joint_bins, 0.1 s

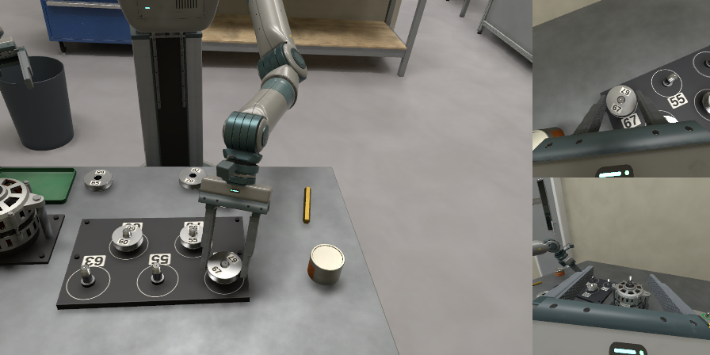R joints 12 101 -53 143 -55 -49 -43, 515 -404 257, 97 21 -7, 20 -97 -12, 128. L joints 65 2 -50 48 -139 66 8, 887 -2 52, 48 -23 -85, -44 -90 0, 67. Torso joints 697. Camera 1419 -130 718, -73 27 -63, 28 96 8

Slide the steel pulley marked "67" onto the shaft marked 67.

128 128 128 128 128 128 128 255 128 128 128 127 128 127 128 113 128
